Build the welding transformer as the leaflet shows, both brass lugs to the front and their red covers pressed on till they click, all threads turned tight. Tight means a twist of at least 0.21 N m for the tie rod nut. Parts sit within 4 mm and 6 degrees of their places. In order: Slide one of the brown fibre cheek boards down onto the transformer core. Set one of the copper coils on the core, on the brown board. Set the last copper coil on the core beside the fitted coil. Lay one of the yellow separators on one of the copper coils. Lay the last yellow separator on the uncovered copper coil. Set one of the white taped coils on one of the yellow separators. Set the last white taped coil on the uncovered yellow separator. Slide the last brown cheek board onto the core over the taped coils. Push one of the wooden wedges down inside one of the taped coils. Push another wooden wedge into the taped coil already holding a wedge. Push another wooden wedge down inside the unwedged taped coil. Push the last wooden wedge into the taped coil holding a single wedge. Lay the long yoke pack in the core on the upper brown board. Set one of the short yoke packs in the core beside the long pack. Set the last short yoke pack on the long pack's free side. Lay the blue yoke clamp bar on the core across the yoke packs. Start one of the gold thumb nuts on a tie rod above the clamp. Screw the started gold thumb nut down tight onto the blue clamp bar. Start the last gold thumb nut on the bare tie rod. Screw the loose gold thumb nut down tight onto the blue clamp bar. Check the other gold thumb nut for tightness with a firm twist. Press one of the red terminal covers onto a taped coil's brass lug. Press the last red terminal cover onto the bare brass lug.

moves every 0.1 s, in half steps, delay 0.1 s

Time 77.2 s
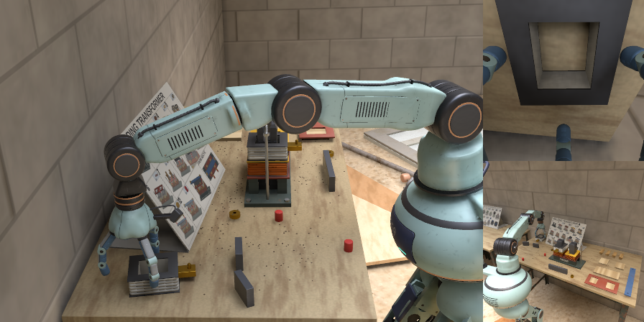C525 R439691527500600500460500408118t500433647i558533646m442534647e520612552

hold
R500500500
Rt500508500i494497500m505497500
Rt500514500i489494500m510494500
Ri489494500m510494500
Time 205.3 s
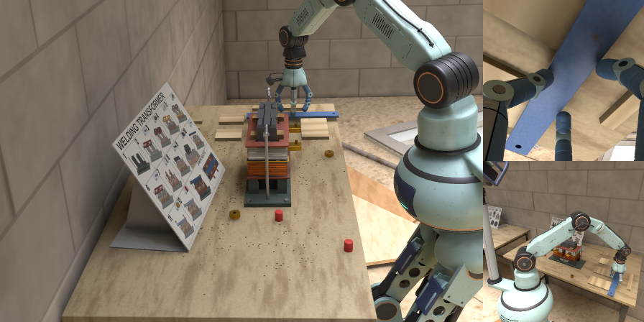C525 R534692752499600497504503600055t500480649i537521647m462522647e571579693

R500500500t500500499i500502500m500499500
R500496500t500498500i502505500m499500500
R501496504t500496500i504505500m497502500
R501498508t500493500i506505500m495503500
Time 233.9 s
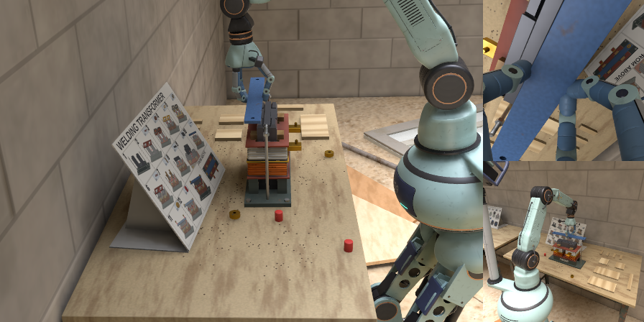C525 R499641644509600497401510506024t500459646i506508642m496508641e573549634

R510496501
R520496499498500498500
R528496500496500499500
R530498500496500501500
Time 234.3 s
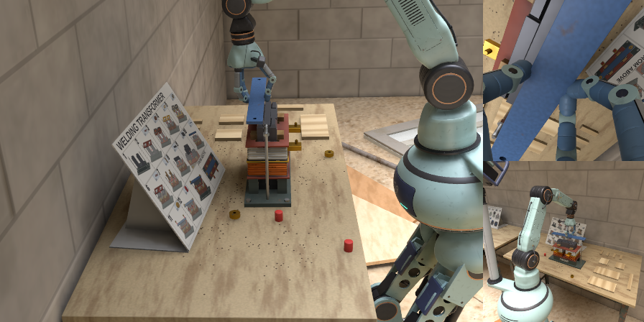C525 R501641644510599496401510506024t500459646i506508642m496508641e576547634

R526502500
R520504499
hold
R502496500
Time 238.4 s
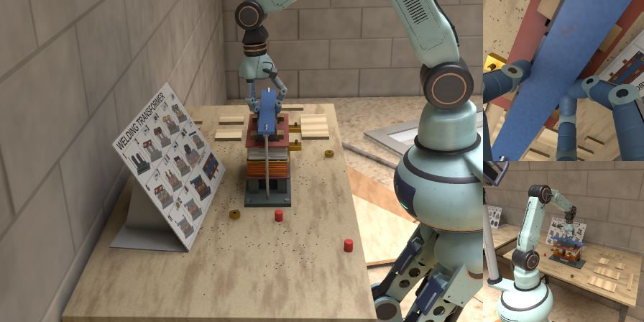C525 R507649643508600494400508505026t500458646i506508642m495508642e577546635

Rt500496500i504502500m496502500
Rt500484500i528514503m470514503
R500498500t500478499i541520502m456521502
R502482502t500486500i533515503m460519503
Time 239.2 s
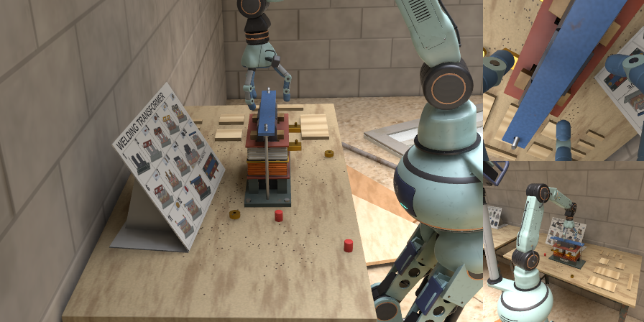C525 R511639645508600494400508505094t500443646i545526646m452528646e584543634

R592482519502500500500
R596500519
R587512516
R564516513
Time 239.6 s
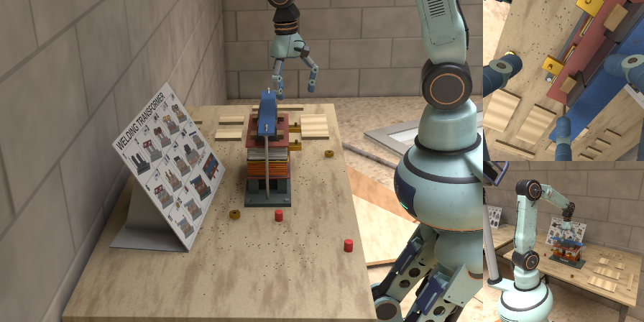C525 R529638649507600495400507505088t500448647i545526646m455526647e598538632

R540514509
R519510505
hold
hold
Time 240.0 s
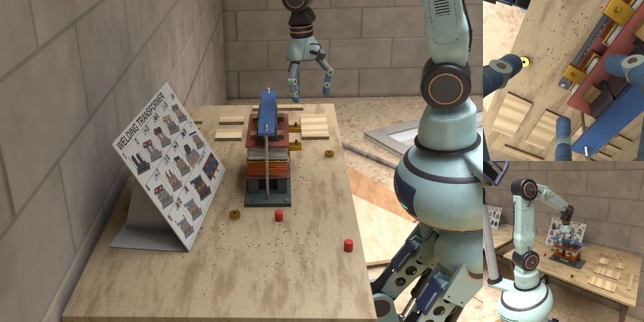C525 R537641651508600495400508505088t500448647i545526646m455526647e604537631

hold
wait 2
B499504500
B496511500
B493520500
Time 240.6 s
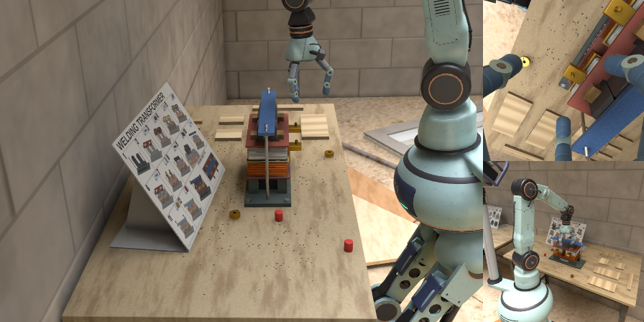C525 R537641650508600495400508505088t500448647i545526646m455526647e605537629

B491526500
B490528500
B490526500
B492520500
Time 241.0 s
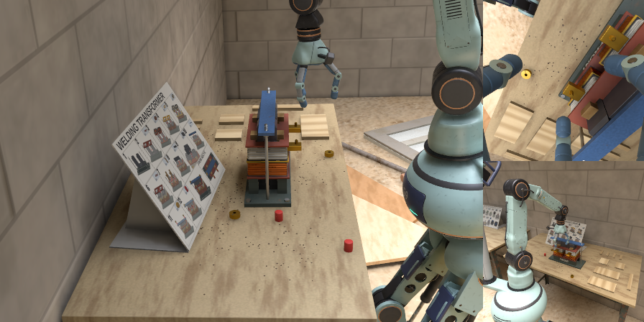C525 R542641639508600495400508505088t500448647i545526646m455526647e610537618

B496512500
hold
hold
hold
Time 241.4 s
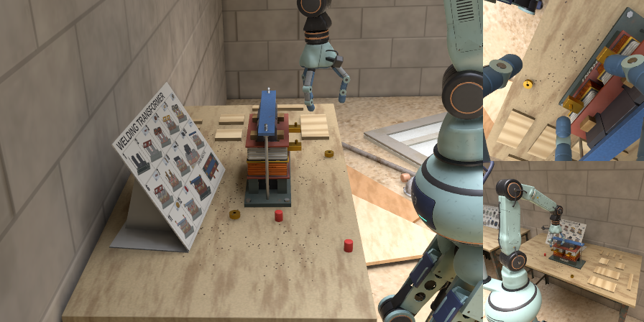C525 R544640635508600495400508505088t500448647i545526646m455526647e612537615

hold
hold
hold
hold
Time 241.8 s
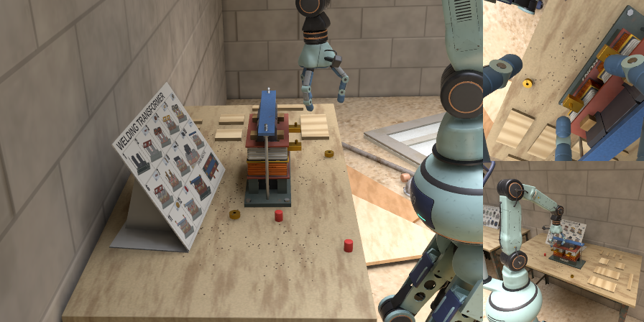C525 R544641635508600495400508505088t500448647i545526646m455526647e612537616

R504510512500498500500i497498500m503498500
R509524523500492500500t500509500i489494500m510494500
R516546538500472502500m510494500
R519566552503452504500t500512500i490494500m510494500
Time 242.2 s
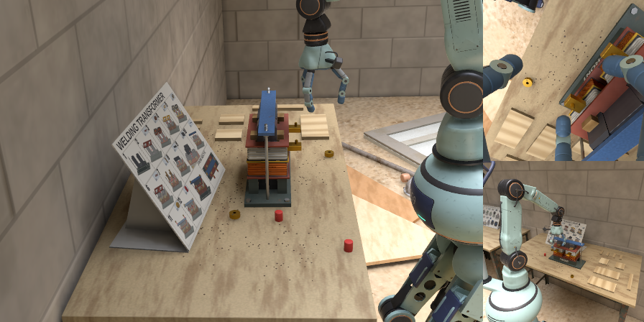C525 R546644639508600495400508499077t500452647i539523646m460523647e609537617

R523576559503436504500t500512500i490494500m511494500
R523578561503426506500t500512500i491495500m510495500
R524574567503422506500t500505500i496498500m505497500
R525570573503420506500t500505500i497498500m504498500
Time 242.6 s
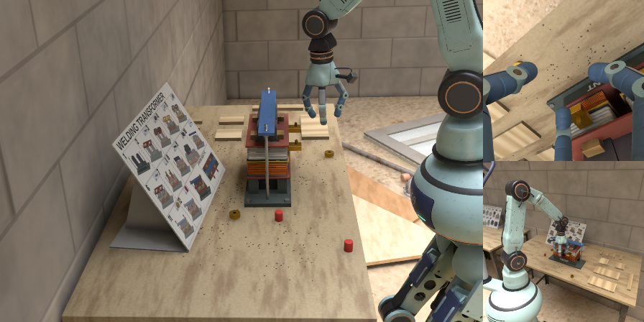C525 R550661652505600499413504452050t500466647i528516646m472516647e601540623

R523570576501420506500t500507498i492495498m509495497
R521572576501422504500t500503500i498499500m501499500
R520576570501428504500t500508498i490494497m510494497
R517578562501438504500t500498501i503502501m497502501
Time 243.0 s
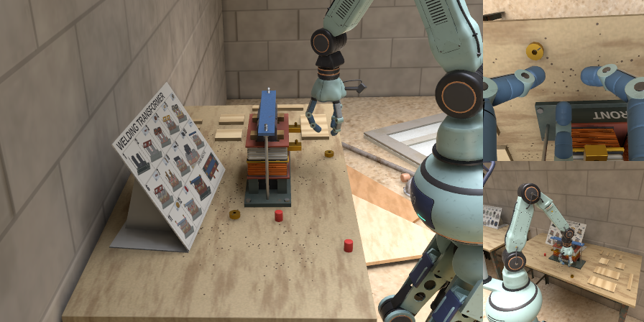C525 R555676668502600500454501411039t500471646i523514646m477513646e591546635

R510566543500462502500i503502501
R505550523502484500500t500496501
R501526510
R500508502
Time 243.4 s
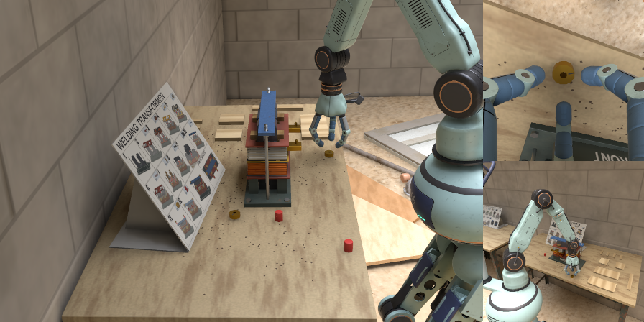C525 R557689676501600500477500403043t500470646i525515646m475515646e584552644

hold
hold
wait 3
R498500498
hold
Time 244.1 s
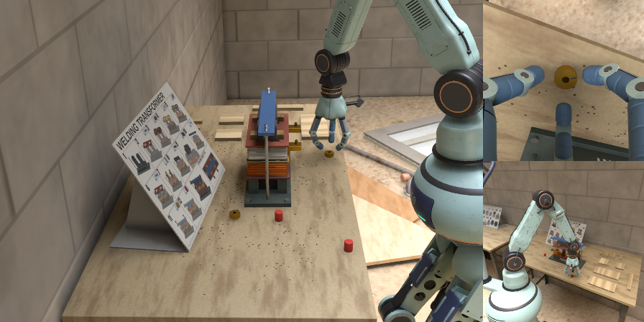C525 R557690676501600500477500403044t500470646i526515646m475515646e584552644

hold
hold
R498514498498500502500
R495528497
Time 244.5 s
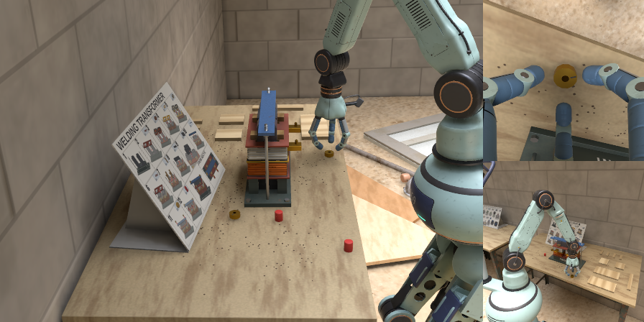C525 R556691676500600500477500403044t500470646i526515646m475515646e583552644

R497534496
R498530498
R500518500
hold
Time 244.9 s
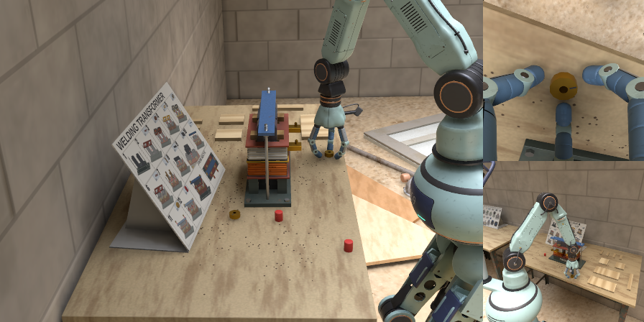C525 R556697675500600499477499403044t500470646i526515646m475515646e580556647

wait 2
Rt500506500i496497500m505497500
Rt500512500i491494500m510494500
Rt500512500i490494500
Rt500511500i490494500m510494500
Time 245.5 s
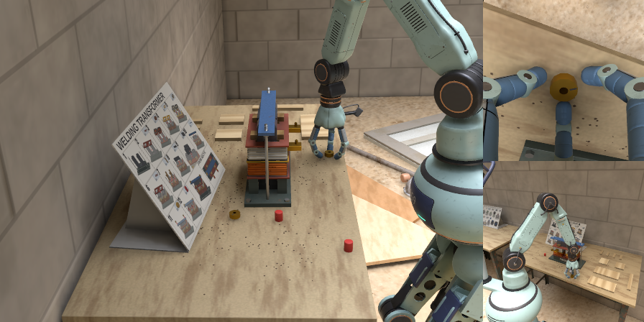C525 R556697675500600499477499403031t500478647i521512646m480512647e580556647

Rt500505500i496498500m504497500
Rt500502498i497498498m503498498
Rt500507495i490494494m509495494
Rt500512494i484491491m515491491
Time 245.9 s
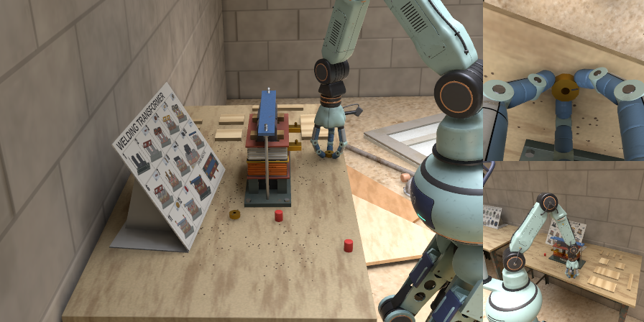C525 R556696675500600499477499403023t500481647i518510647m483510647e580556647

Rt500513494i484491491m516491491
hold
hold
R496480501
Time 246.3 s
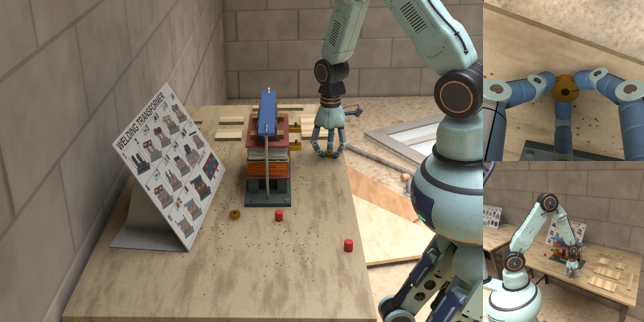C525 R556697675500600499477499403021t500483646i517510646m484509646e580556647

R492456501500496500500i485490492m516493492
R476432503500486500500
R461414508500474500500
R451404511500462500500
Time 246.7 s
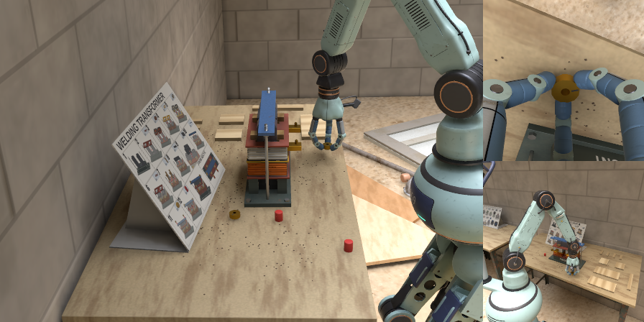C525 R552686676500600500484499401021t500483646i517510646m484509646e586550641

R447400512500452500500
R445398510500448500500
R445400508500448500500
R440402504500450500500
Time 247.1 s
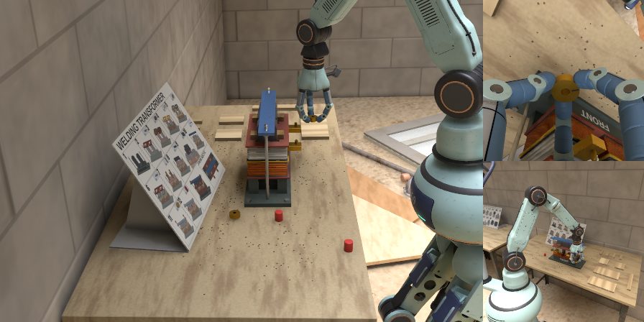C525 R541664678500600500520500402021t500483646i517510646m485509646e591545634

R436406501500450500500
R427412500500450500500
R421422497500452500500
R423438497500464500500
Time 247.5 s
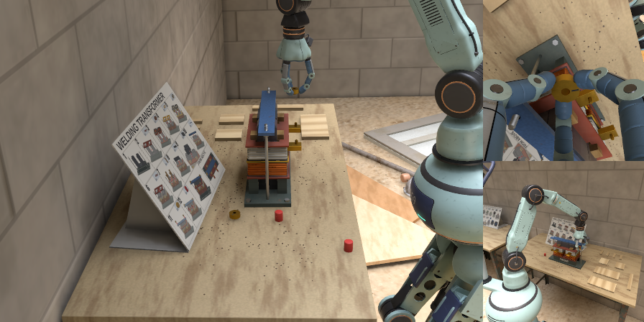C525 R528646678500600500551500414021t500483646i517510646m485509646e591545633

R435456495500478500500
R455478496500490500500
R475496497
R490502501500500502500
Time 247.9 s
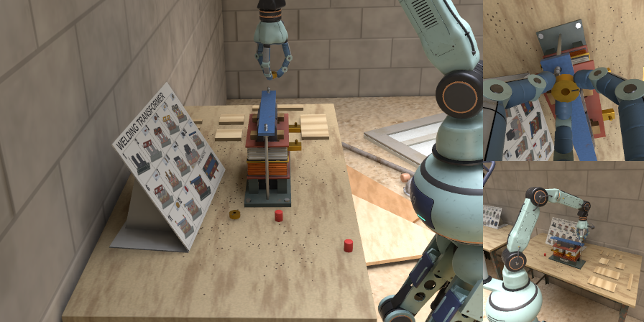C525 R513635677501600500567499426021t500483646i517510646m485509646e584549634

hold
hold
hold
hold
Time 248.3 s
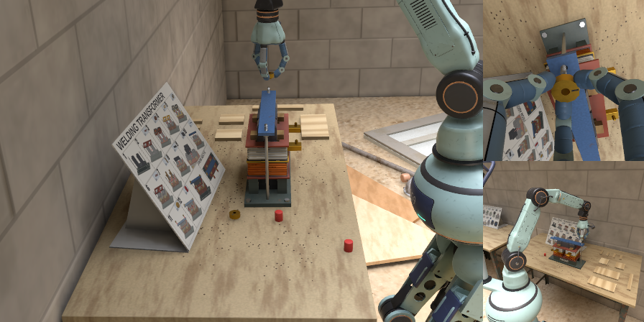C525 R513635677500600500567500426021t500483646i517510646m485509646e584549634

hold
R498516498
R495530497
R495534497
R498532498
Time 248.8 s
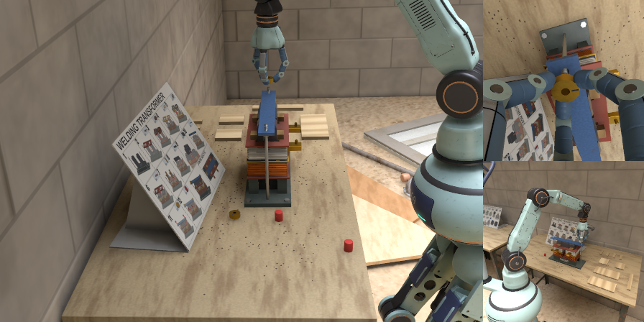C525 R512640677500600500567500426021t500483646i517510646m485509646e582550635

R502520500
hold
hold
hold
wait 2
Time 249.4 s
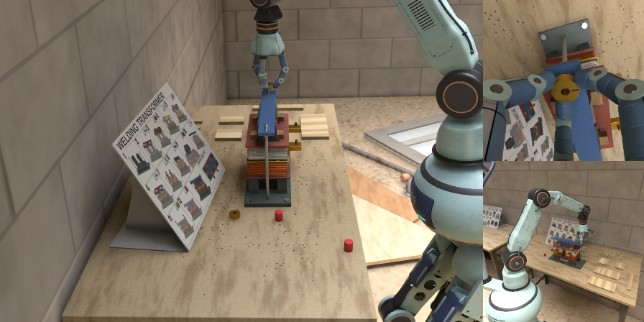C525 R512643677500600500567500426021t500483646i517510646m485509646e582550635

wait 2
R502508500t500511495i485491492m515494493
R500514500500508498500
R500510500498548498500t500510495m514495493
R502504500498592500500i486492493
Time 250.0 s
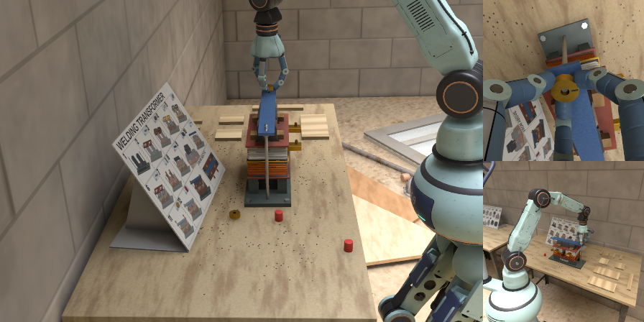C525 R512645677501600500561500421021t500482646i518509646m485509646e581551636

R502504500500614500500t500510496
R502504500500618498500i486493493m513494494
R502502498498620500500
R502502498498620500500
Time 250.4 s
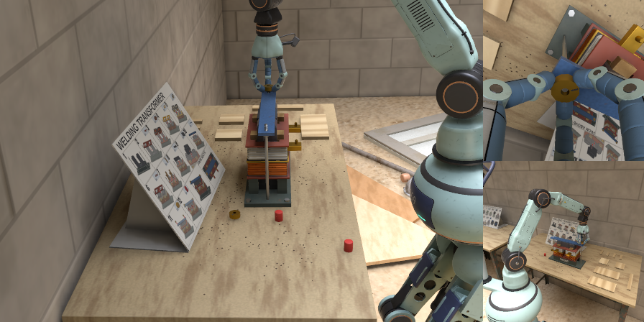C525 R512645677500600500472500404021t500482646i518509646m485510646e581551636

R502504498498618500500
R500504498498620498500
R500502498498618498500
R500502498500618500500i485494493m512494494
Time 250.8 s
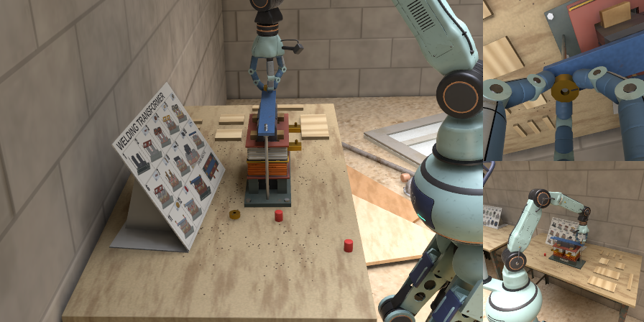C525 R512645677500600499408500461021t500482646i518509646m485510646e581551636

R498502498500620500500
R498502498498618500500
R498502498498618500500
R498502498500618500500
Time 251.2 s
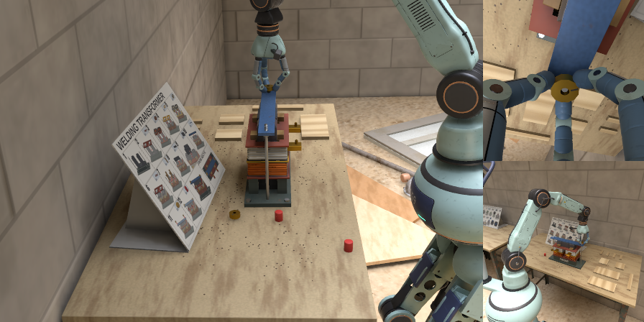C525 R513645677500600500412500547021t500482646i517509646m485509646e581551636

R496502499500618500500
R496502501498618500500
R496502501498618500500
R496502501500618500500
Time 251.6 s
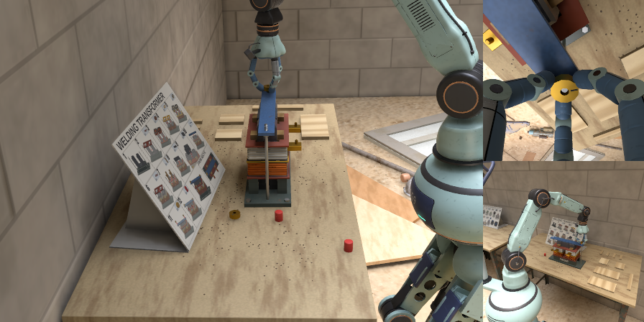C525 R512645677500600499480501598021t500482646i517509646m484509646e581551636

R498502500500618500500
R498502502500618500500
R498502502500620500500
R498502502500616500500
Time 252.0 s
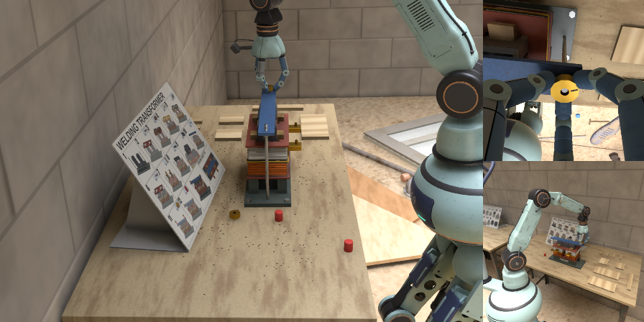C525 R512645677500600499554500584021t500482646i517509646m484509646e581551636

R498502502500618500500
R500502502500618500500
R500502502500616500500
R500502502500610500500
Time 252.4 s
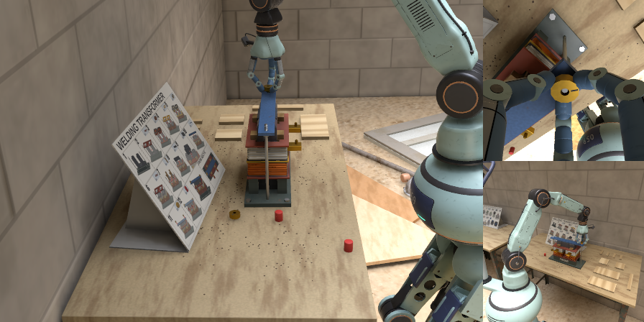C525 R512645677500600500599500512021t500482646i517510646m484509646e581551636

R500502502500570500500
R502502502500524500500
hold
hold
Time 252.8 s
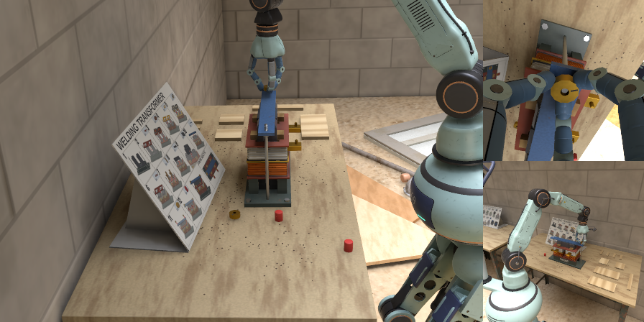C525 R512645677500600500595500470021t500482646i517510646m484509646e581551636

R500500500500500500500
Ri487494494
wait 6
Rt500507497i490495496m509496496
R500502502500492498500t500502499i497499499m503499499
